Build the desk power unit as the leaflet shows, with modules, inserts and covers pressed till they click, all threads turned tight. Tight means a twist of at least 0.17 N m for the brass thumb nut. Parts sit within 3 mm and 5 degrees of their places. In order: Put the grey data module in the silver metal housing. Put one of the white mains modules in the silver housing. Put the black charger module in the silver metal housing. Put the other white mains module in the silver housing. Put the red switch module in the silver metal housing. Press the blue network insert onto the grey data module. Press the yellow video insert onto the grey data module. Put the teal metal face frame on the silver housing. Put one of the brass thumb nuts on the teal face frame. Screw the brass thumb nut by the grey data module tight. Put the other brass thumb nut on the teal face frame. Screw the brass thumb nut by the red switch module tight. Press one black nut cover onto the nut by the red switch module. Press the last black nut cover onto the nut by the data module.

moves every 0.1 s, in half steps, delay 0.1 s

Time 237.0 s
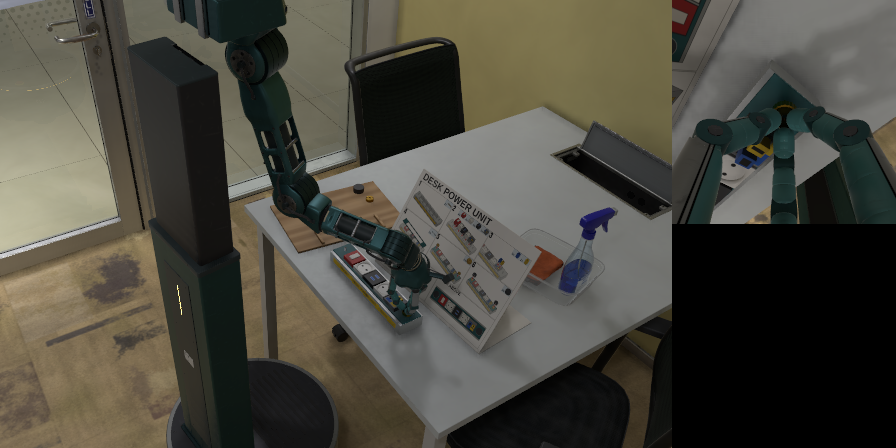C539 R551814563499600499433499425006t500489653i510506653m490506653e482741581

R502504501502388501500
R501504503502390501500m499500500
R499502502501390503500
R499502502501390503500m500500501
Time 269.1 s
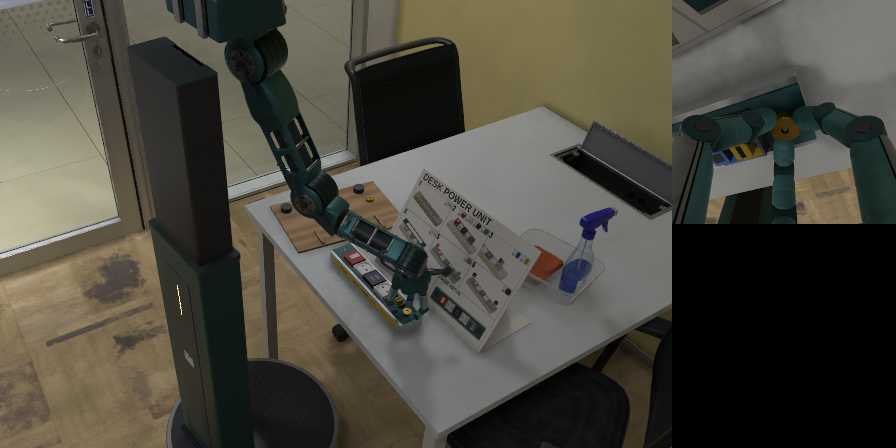C539 R551818563499600500468500405017t500484651i515509651m485509651e492737575

R502510501498530499500
R502510501500530500500
R502510501500530500500
R502510501500530500500
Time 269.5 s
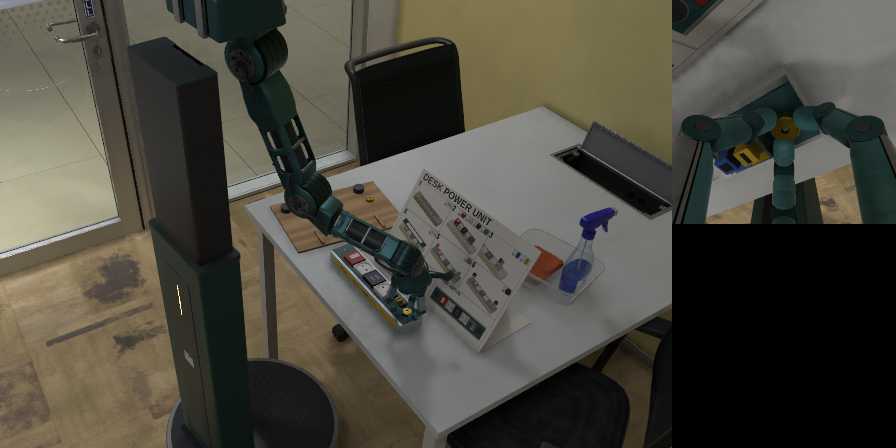C539 R551818563499600500449500414017t500484651i515509651m485509651e488739577

R502510501500530500500
R502510501498524499500
hold
R502510501500504500500
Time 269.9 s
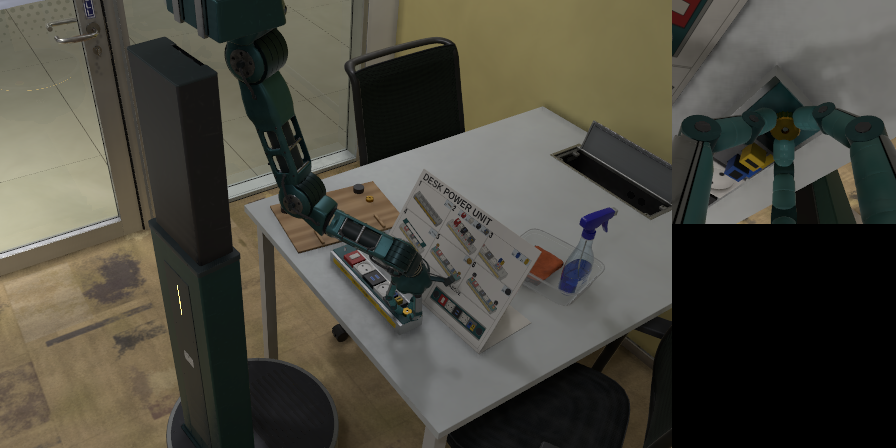C539 R551818563500600500434500425017t500484651i515509651m485509651e485740579

hold
hold
R503502499
hold
R503502499500500500500
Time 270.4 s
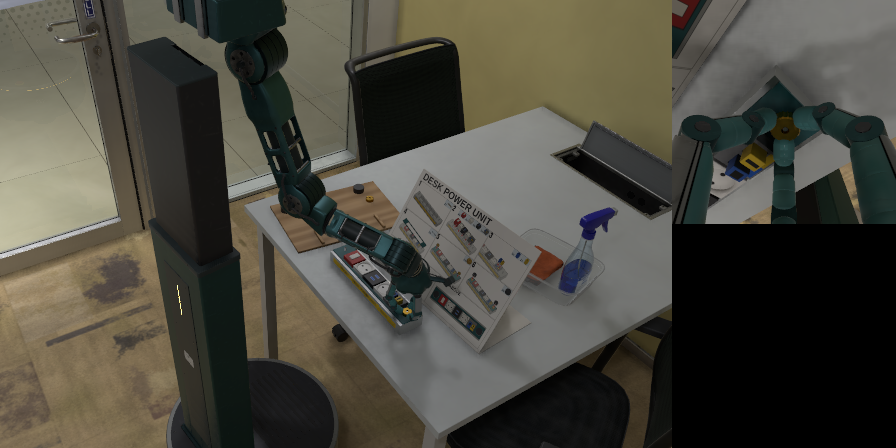C539 R551818563499600500434500425017t500484651i515509651m485509651e484740579

hold
R500500500
hold
hold
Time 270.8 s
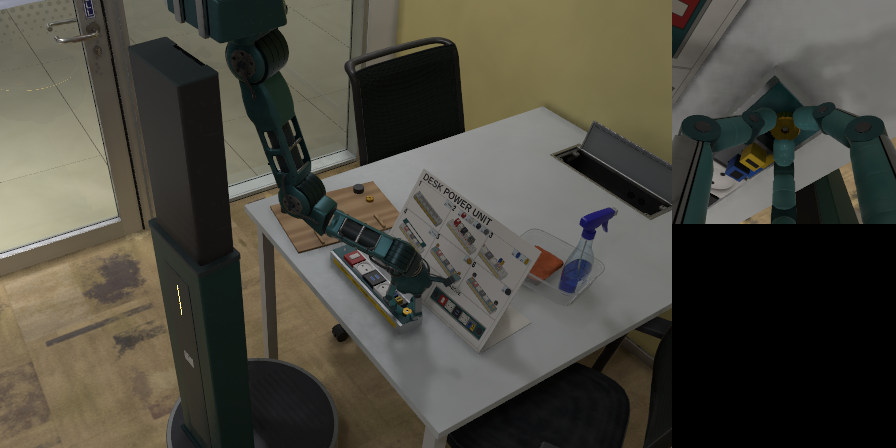C539 R551818563500600500434500425017t500484651i515509651m485509651e484740579

hold
Rt500521489i473485482m527485482
Rt500506497i491495496m509495496
Rt500499500i501500500m499500500
Rt500499500
Rt500499500i501501500m499501500
Rt500499500i501501500m499501500
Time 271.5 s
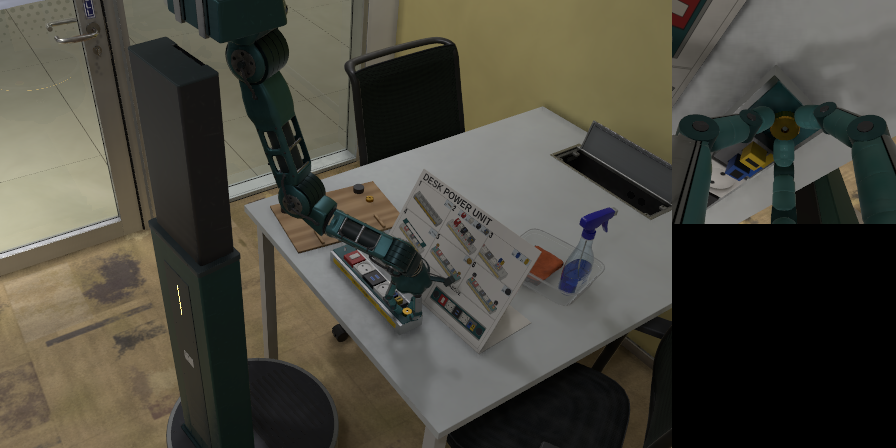C539 R551817563499600500434500425022t500482652i517510652m483510652e484740579

hold
Rt500499499
hold
Ri501500499
hold
Rm499501500
Ri499500500
R500502500500494500500
R500504500500474500500
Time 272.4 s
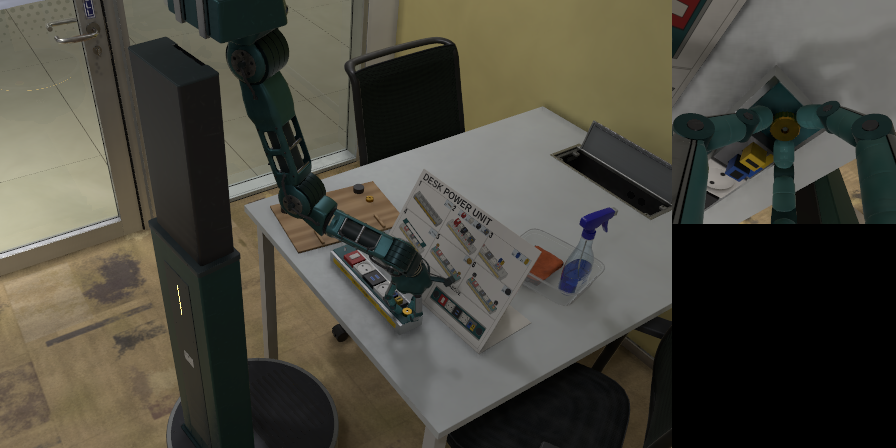C539 R551818563499600500434500425024t500480651i518510651m483510651e484740579

R500506500500456500500
R500504500500446500500
R500502500500448500500i500500501
R502506501500466500500t500500501
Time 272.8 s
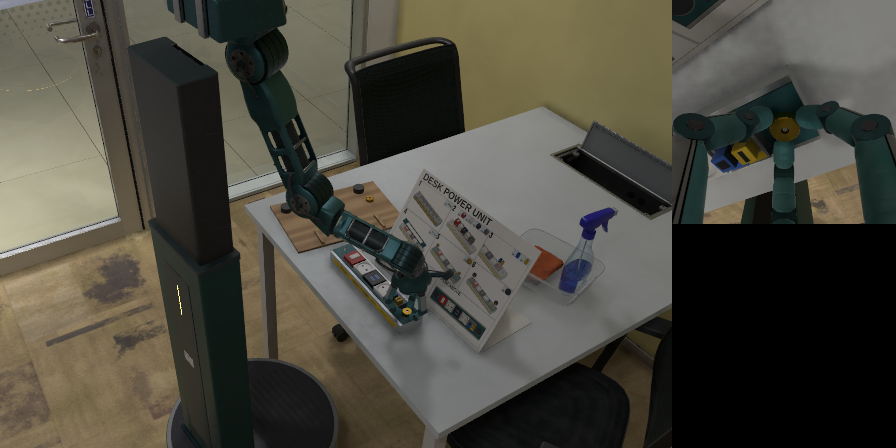C539 R551818563500600500461500408023t500480650i518510651m482510651e489738577

R502508501
hold
Rt500499502i500500502m497502502
R500510500t500502502i498499502
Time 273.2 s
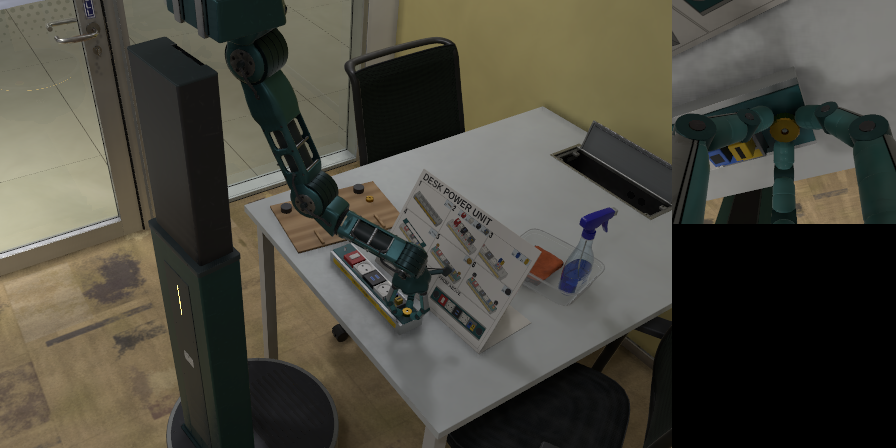C539 R551818563500600500470500404023t500481651i517510651m482511651e492737575

Ri502501501
Rt500506497i491495496m509495496
Rt500521488i473485481m529483481
Rt500533476i460477462m542476462
